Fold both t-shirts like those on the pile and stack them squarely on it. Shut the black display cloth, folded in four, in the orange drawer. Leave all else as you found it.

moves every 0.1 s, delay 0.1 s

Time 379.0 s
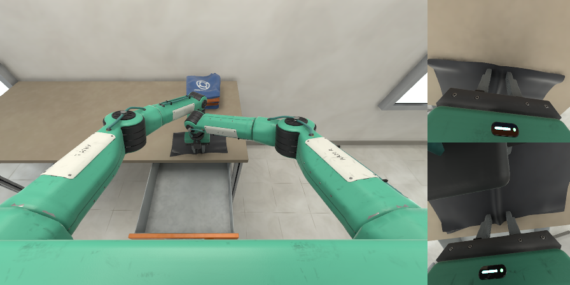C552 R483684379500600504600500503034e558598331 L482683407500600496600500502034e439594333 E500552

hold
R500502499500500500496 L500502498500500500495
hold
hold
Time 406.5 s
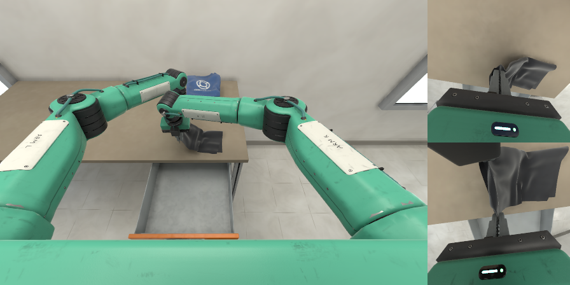C553 R464656377500600509600500503003e547583334 L463656407500600491600500502002e415581334 E500552

R504476498 L504477498
R503477498 L504476499
R503477499 L503477499
R503478499 L503478499
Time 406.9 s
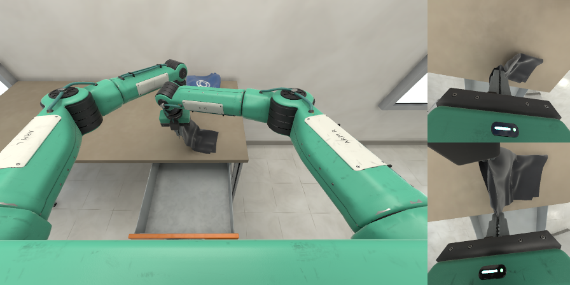C553 R465647377500600509600500503003e549578336 L464647407500600491600500502002e414576334 E500552

R504479499501499500500 L504479498
R505479498 L504479499e505489503
R505480498 L504479499
R505480499 L504479499
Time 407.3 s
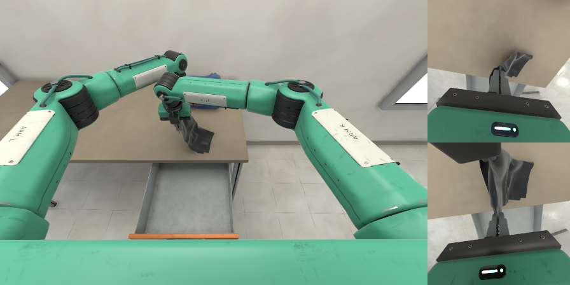C553 R466639377500599510600500503003e552574337 L465638407500600491600500502002e413572335 E500552

R505480498 L504481498
R505480498 L504480498500499500500
R505481498 L505481498
R505482498 L505482499
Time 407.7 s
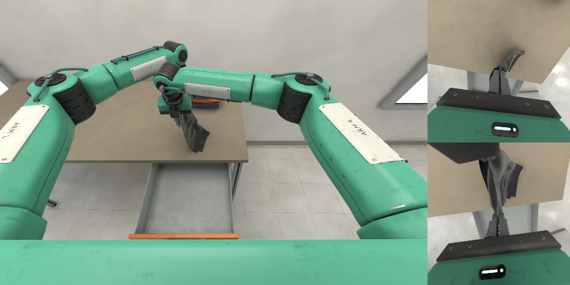C553 R467632377500599510600500503003e554569338 L466632407500600490600500503002e413568335 E500552

R505483498 L505483499499500500500
R506483499500499500500 L505483498
R506484499 L505484498
R506484498 L506484498
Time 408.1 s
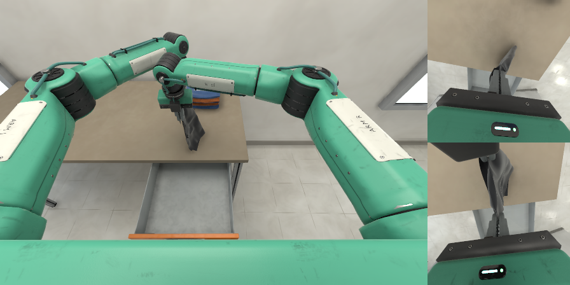C553 R469625377500599510600500504003e556566338 L468625407500599489600500503002e414565336 E500552

R506485498 L506485498500499500500e507492501
R506485498e506496500 L506485498e508491502
R506487498500499500500e505498500 L506486499
R506489498500499500500e504501500 L505489498
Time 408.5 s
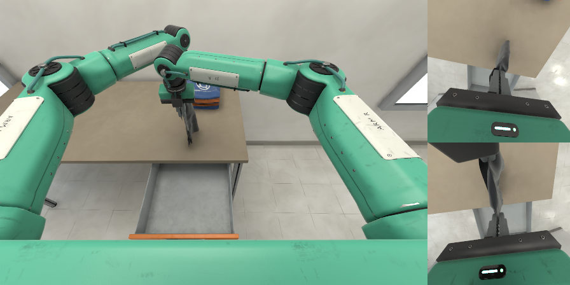C553 R472618377500599510600500504003e559562338 L470618407501599489600500504002e415561336 E500552

R505490499e503498500 L504490499
R505492498 L503492498501499500500
R504494498 L503494498
R503494498 L502494499
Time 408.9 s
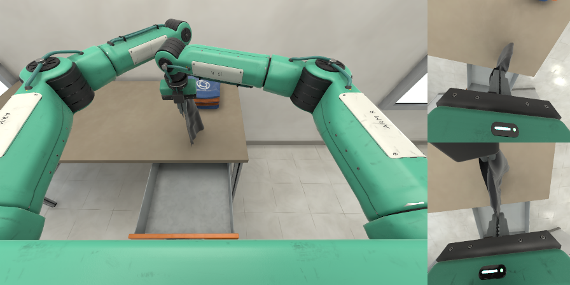C553 R473614377500599511600500505003e560561338 L472615406501599490600500505002e416560336 E500552

R502496498 L503495498
R502496498
L502497499
hold
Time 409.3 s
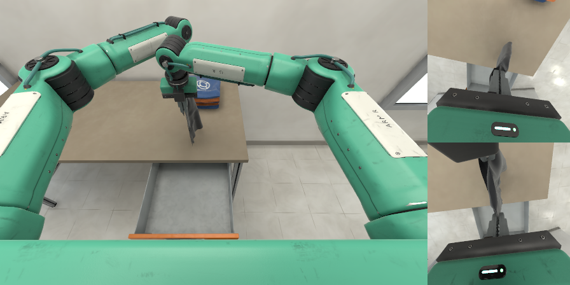C553 R474613376500599510600500505003e561560339 L472613406501599490600500505002e416559336 E500552

R501499499
hold
hold
hold
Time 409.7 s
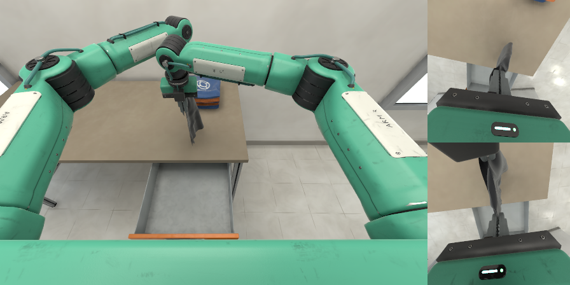C553 R474613377500599510600500505003e561560339 L473613406501599490600500505002e416559336 E500552

hold
hold
hold
hold
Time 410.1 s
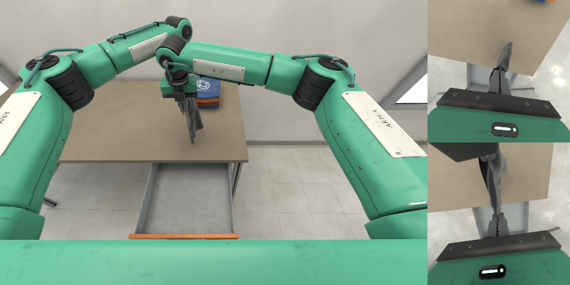C553 R474613377500599510600500505003e561560339 L473613406501599490600500505002e416559336 E500552

hold
hold
R500498496 L500499496
R500498493 L500499493
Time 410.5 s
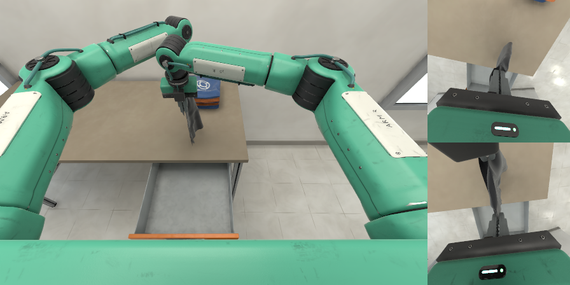C553 R474613376500599510600500505003e561560339 L473613406501599490600500505002e416559336 E500552

R500498492 L500499492
R500499492 L500498492
R500499492 L500498492
R499498491 L499498492
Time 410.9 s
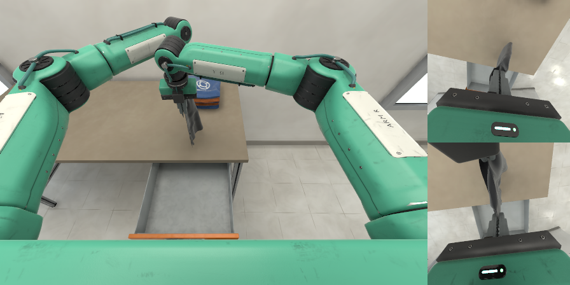C553 R474613374500599511600500505003e562560339 L472613404501600490600500505002e414559336 E500552

R499498490 L499499491
R499498489 L499499489
R499499487 L499499487
R498498486 L498498486
